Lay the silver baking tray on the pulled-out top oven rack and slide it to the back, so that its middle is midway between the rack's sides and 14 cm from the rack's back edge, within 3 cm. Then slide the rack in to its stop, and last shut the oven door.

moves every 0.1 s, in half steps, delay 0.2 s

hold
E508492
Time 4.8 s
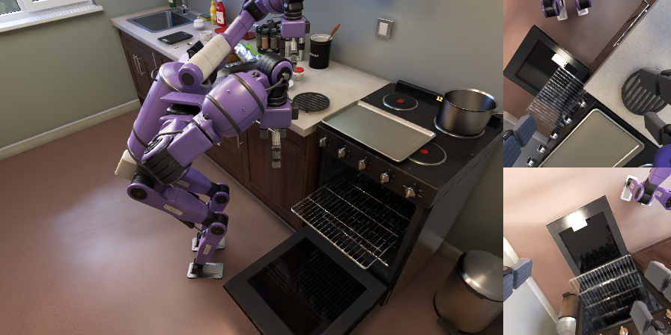C541 R512643432500600500499500600128e445620398 L534626548500600500499500600128e503593621

E524473
E540456
E541455
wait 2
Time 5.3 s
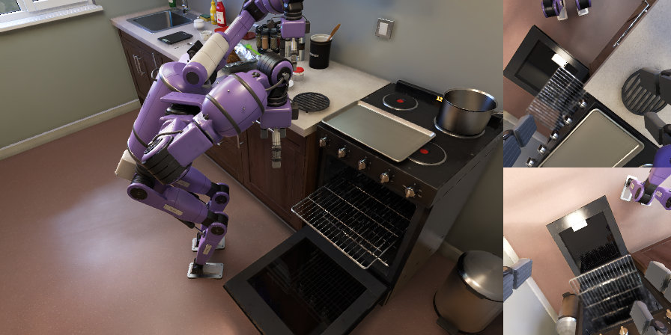C541 R512643432500600500499500600128e445620398 L534626548500600500499500600128e503593621

hold
hold
hold
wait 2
R503504506504502498460 L506504497500494500460
R505508511510504495460 L513510493500488500460
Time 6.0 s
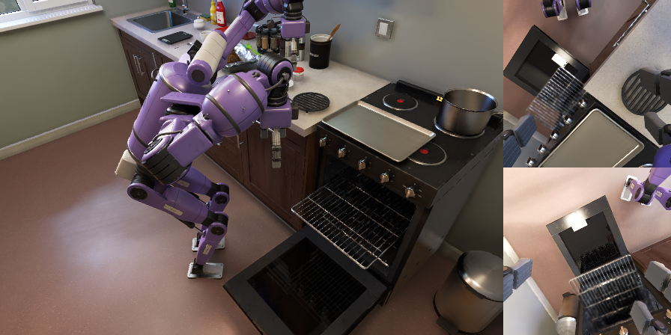C541 R512643432500600500499500600128e445620398 L534626548500600500499500600128e503593621

R508512519517508492460e481508496 L523518487500478500460
R511516527523512489500e475516493 L528524483500470500500
R513520531527514487500e469520491 L534528480500466500500
R514522535531514487460e465524490 L538530478500464500460
R514522535530514485460e465530490 L540532478500464498460
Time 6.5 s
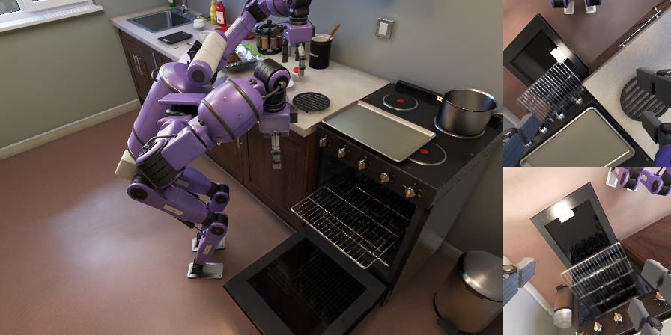C541 R514646438508599514506486599115e441622398 L539631545500600500480500598117e505594619

R516522534530514485460e463528492 L538532478500464498460
R514522537532514484467 L538530480500462500460
R514520537532514484500 L538530478500462500460
R516520534530514485500 L538530478500462498472
R516522534530516485500 L538530480500462498500
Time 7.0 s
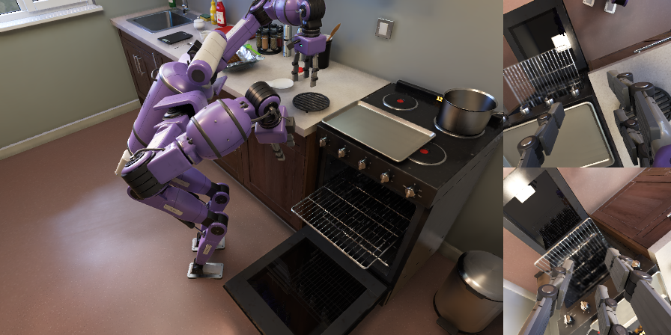C541 R518652447524589539515457589036e431628395 L550639539499600500447499585054e510595612

R514522535531516487500 L538530480500464498500e513504472
R514520535531514487500 L538530478500464498500e513504470
R514520535530514485500 L538530476498462498500e515506470
R514522535530514485500 L538532478498462500500e515508470
R514522533530516485500 L538530480500462500500
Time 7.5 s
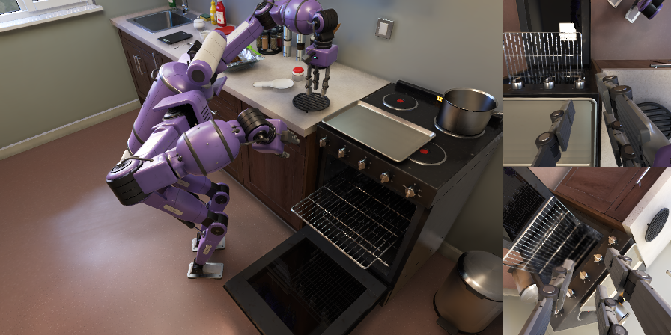C541 R522658457542571557519432570036e420634395 L561647533500600500420500560036e514596603

R516520532530516485500 L538532480500462500500
R516522534530514485500 L538532478500464498500
R518524534530514485500 L538530478500464498500
R526528535530516485500e498528498 L538530478500462498500
R536536536530516485500e519532494 L538532478500462500500
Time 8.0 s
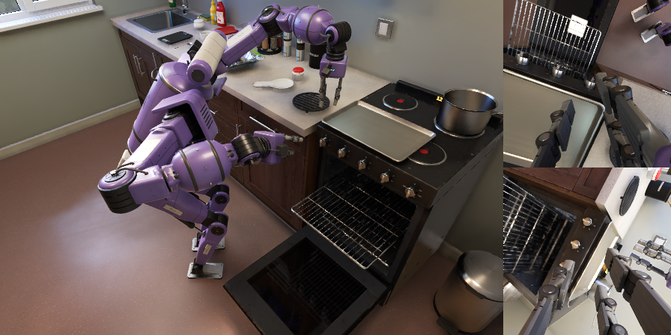C541 R526664467559545567516412545036e412641396 L571656527500600500404500528036e519600594

R553546538529514487500e549544487 L538530480500464500500
R564552537527512487500e571562484 L536528480500464498500
R568554533521510488500 L536530480500466498500
R569552527515510490500 L534528480500468498500
R573552524513508492500 L534524480500466498500
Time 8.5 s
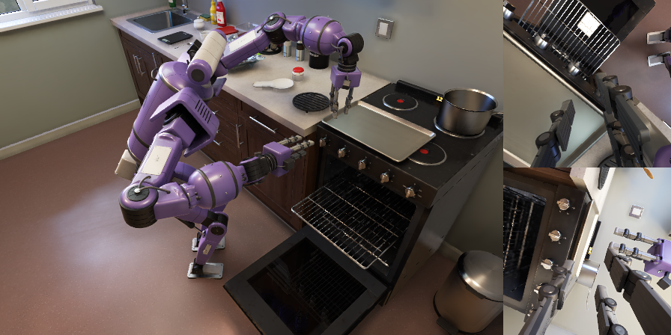C541 R540676477572518567508402517036e421653393 L581665521499600500400499493036e523605583

R575556524513506494500 L534530480500466500500
R575556522511506495500 L536530478500464500500
R571552520509506495500 L538530478500464498500
R556542518508506497500 L536530480500464498500
R538528514504504498500 L532526482500466500500
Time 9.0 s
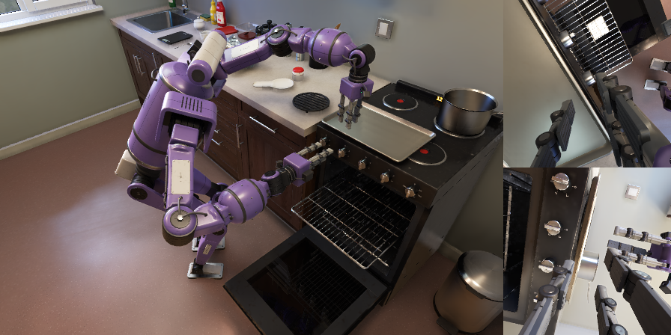C541 R560690484577504564502400503036e441679396 L591672515499600500408499460036e526613571

R521516508502502500500 L527522485500474500500
R508508501 L519514488500482498500
L509508493502490498500
L504502498
L502502500500500500500
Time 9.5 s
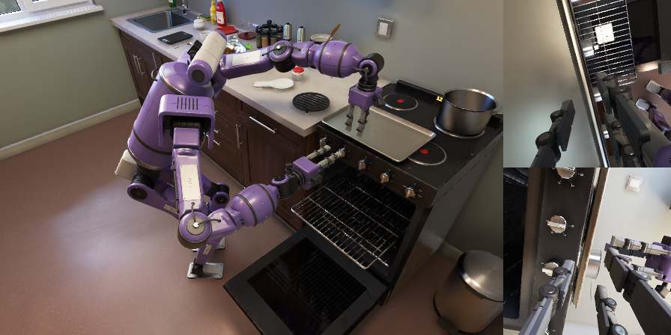C541 R567695486578500562500400500036e449691401 L598678511500600500421500439036e527623557

hold
L500500500
L500506498
L500518498
L502534500
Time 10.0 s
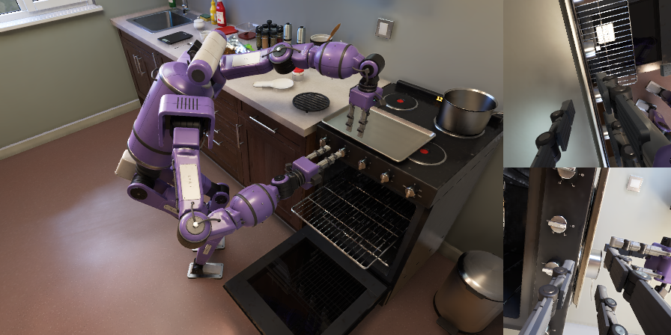C541 R567695486579500562501400500036e449691401 L598678511500600500421500438036e527624555

L502542500
L500542498
R500500500 L498534496
L489524491
L476510481
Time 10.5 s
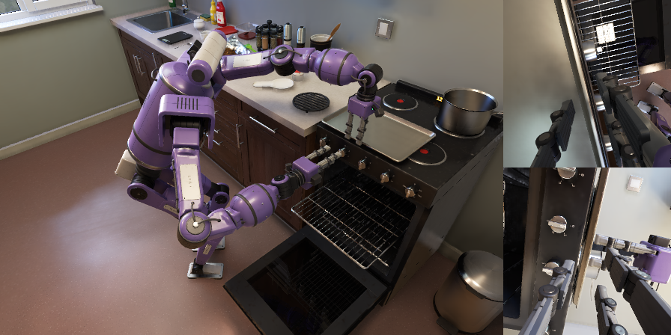C541 R567695486578500562501400500036e449691401 L598688511500600500421500438036e528627557

L465500472
L460498466500498500500e493472507
L460500464
L462500468
L469502475
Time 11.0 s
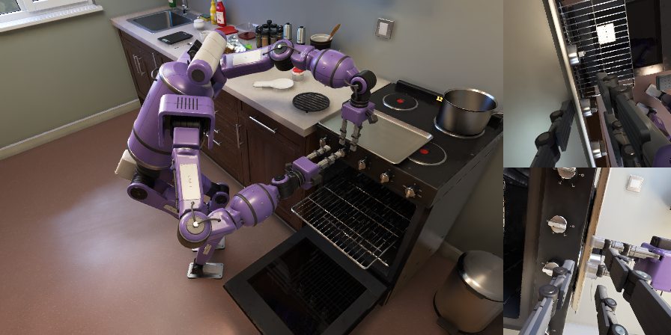C541 R567695486578500562501400500036e449691401 L591690505501600501422501438037e528623560

L478500482
R500500500 L487502489
hold
L498500498
hold
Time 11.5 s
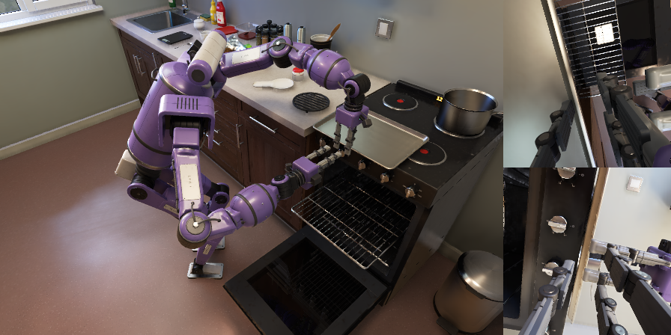C541 R567695486578500562501400500036e449691401 L585690500500600501422501438036e527620560

hold
L509492505
L515480510
L511456509
L504442504
L500458502
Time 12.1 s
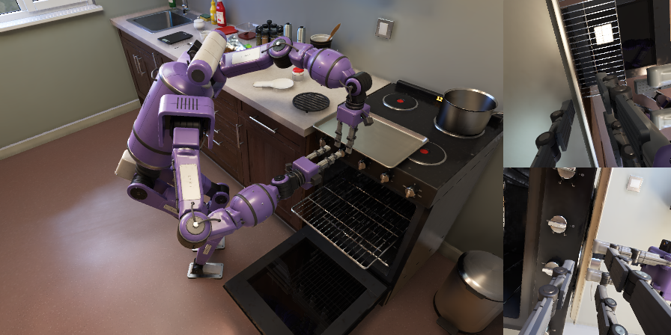C541 R567695486579500562501400500036e449691401 L587688501500600500422500438036e527620560

L500486500e500504504
L502500500500500500540e507516507
R507500505 L498476498500498500540e500502504
R515500512 L489430495500498500540
R528498521 L474404487500500500540
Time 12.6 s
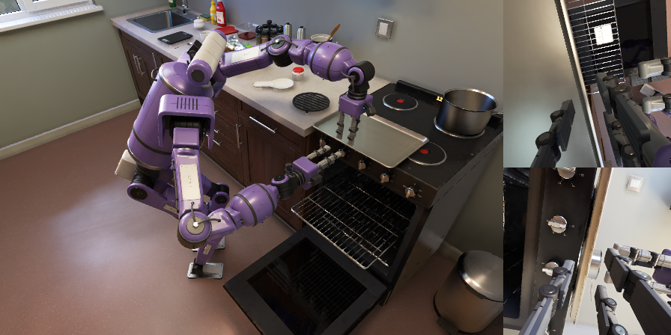C541 R567695486578500562501400500036e449691401 L587680501500600500422500438036e527619560

R544498531 L459402476500502500540
R555500540 L455416473500500500540
R561500544 L459426476500500500540
R557500542 L466442482500500502540
R550500537 L474460487500500502540
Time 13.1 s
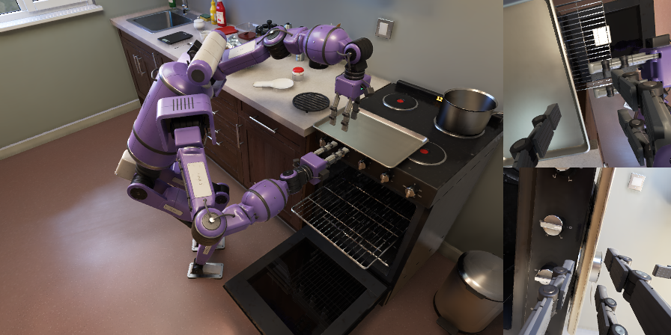C541 R577695494578500562500400500036e463689403 L580657497500600500422500437076e522609558

R540500530500498500500 L487480491500500500539
R531500523 L496492496
R522502518
R518500514
R511500509
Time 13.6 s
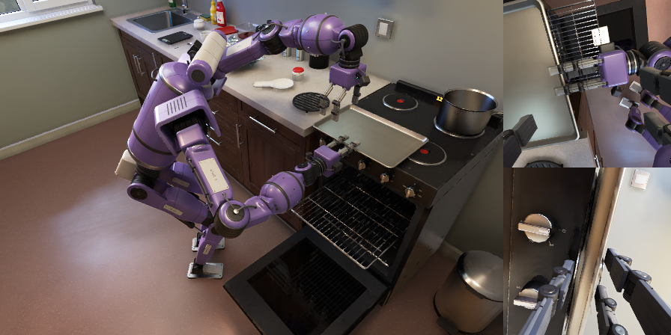C541 R589695503578500563500400499036e478688409 L574648494500600500422500437128e519604555

hold
hold
R500500500498500500464
hold
hold
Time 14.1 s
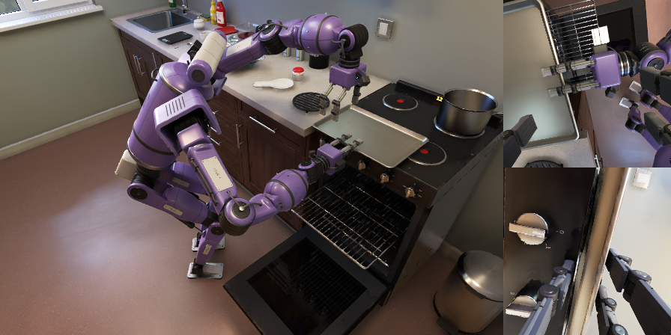C541 R592695505578500563500400500036e481688410 L574648494500600500422500437128e519604555

hold
hold
hold
hold
hold
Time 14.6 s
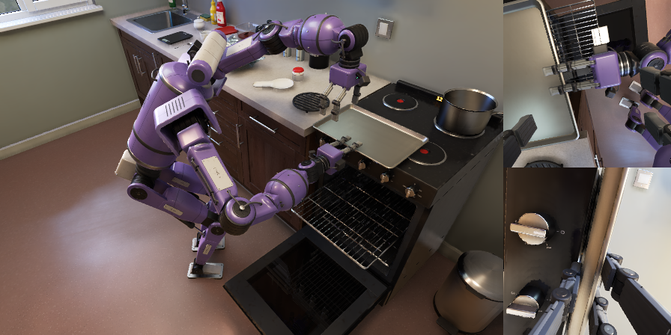C541 R592695505578501563500400500016e482687410 L574648494500600500422500437128e519604555

R496484496502500498500
R489472489504500496500
R477464474505500493500
R464470462
R453482441
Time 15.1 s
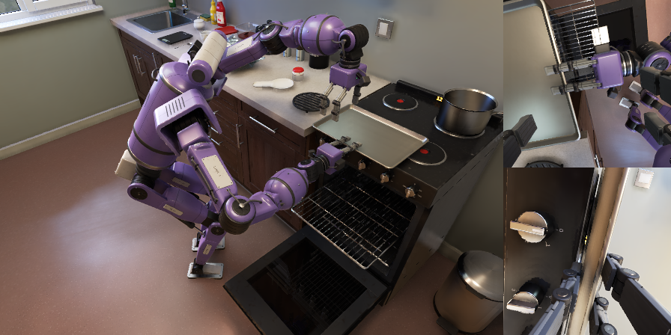C541 R591693504578502562501400501015e481683408 L574648494500600500422500437128e519604555

R445490426
R440498416
R438498412
R438498412e384564509
R438498412e391556514
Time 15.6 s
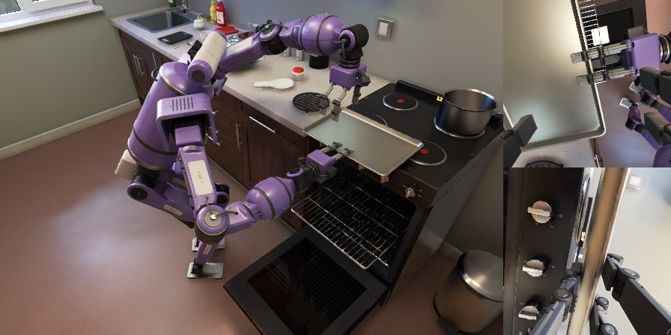C541 R578690487577501564501400500015e460687401 L574648494500600500422500437128e519604555

R438498412e396550520
R440498412e402546525
R440498412e409540528
R440504414e417538531
R448524431e432544536
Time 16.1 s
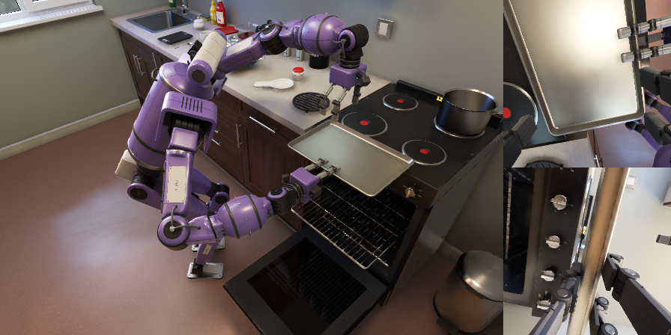C541 R561690463577501564501400501015e432695402 L574648494500600500422500437128e519604555

R458542450e448550540
R473542471e466546538
R486530485e481536528
R493516495e492524519
Re497518512
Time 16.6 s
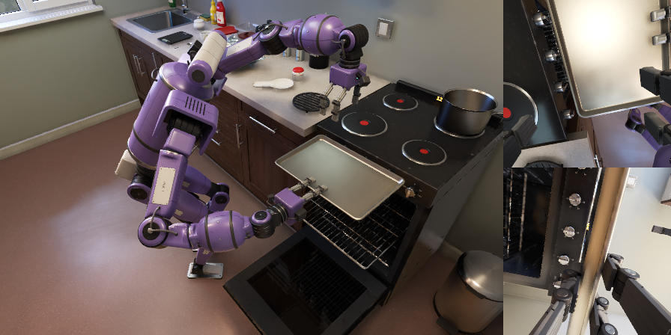C541 R548697447577500563500400500015e416702409 L574648493500600500422500437128e519604555

hold
R500496500505500493500
R500496500
hold
R498498500504502496500 L500500500
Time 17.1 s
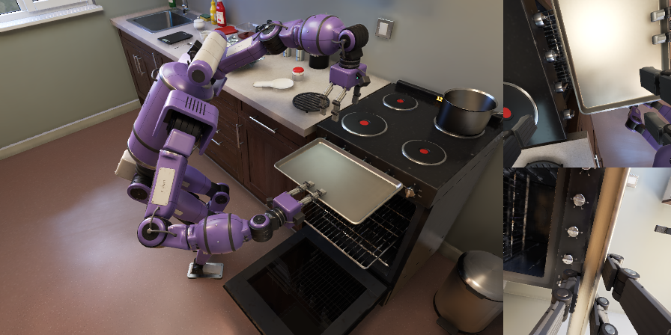C541 R547700447578499563500400500015e415704410 L574648494500600500422500437128e519604555

R498506500e500530518 L500510500e508518501
R500522500506500495500e505564532 L500526502e515538504
R502538500e511590543 L502542502500500502500e517552508
R500548502e509598549 L502552500e519556512
R500550502e509594549 L500554500e520556514
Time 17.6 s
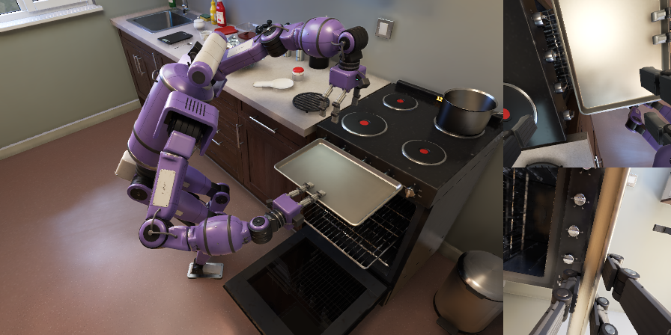C541 R547703447578498563499400499015e415710413 L574651494500600500422500437128e521608556

R500542502e510582539 L498546500e517550512
R500536500e509572531 L498540500e515546510
R500534500e511568527 L498538500e513546509
R498538500e511570529 L498540500e515550508
R500532502e513570529 L498536500e515550508
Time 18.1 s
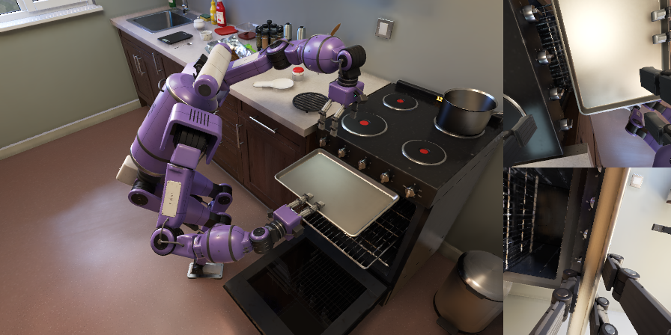C541 R548716447578498562499400498015e417730421 L574664494499600500422500437128e525623559

R500524502e513566525 L498526500e513546505
R498508500503500494500e513550523 Le508528499
Re510528519 L496498500
Re508514515 L496496500500500498500
Re505510511
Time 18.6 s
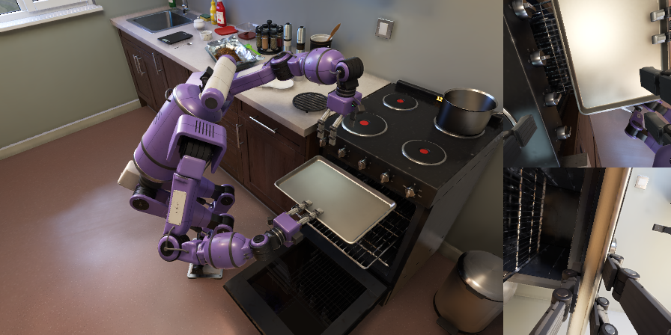C541 R547725447578498563499400498015e419745425 L574673494499600500422499437128e529635561

Re505508510
Re505508510
Re505508510
Re505510510
R500508500e504514516
